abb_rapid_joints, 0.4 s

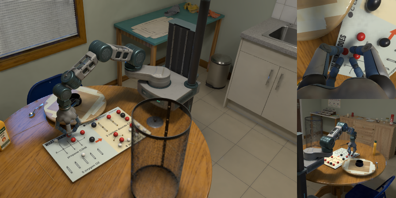R joints 58 -57 58 68 0 55 -61, 641 -149 66, -1 0 -100, 50 87 0, 32, tips 0 -25 157, 26 0 158, 0 25 158, -25 0 157. Torso joints 596. Base. Camera 1195 874 1135, -61 -51 -60, -67 74 5
MoveAbsJ [57.8,-56.7,57.8,68.1,-0.3,54.6,-60.9], vmax, fine, tool0;
g_MoveTo 31.8;
Set_thumb [0.0,-25.5,157.4];
Set_index [25.8,0.0,157.7];
Set_middle [0.0,25.3,157.5];
Set_ring [-25.0,0.0,157.4];
Set_torso [595.6];
Set_base [0.0,0.0,0.0];

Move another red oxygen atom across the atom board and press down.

MoveAbsJ [57.0,-55.4,58.6,66.6,0.1,54.9,-61.8], vmax, fine, tool0;
Set_thumb [0.0,-25.4,156.7];
Set_index [25.0,0.0,157.2];
Set_middle [0.0,25.7,157.6];
Set_ring [-25.3,0.0,157.5];
